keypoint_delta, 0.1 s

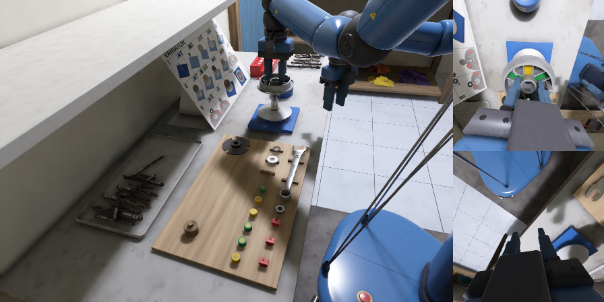R 289 453 761, 0 100 0, -89 0 -47, 39. L 119 391 834, 0 100 0, 87 0 -49, 32. Base. Camera 544, -6 62 78, 100 9 0

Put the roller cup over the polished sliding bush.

R500500500 L500506500488501506511501494
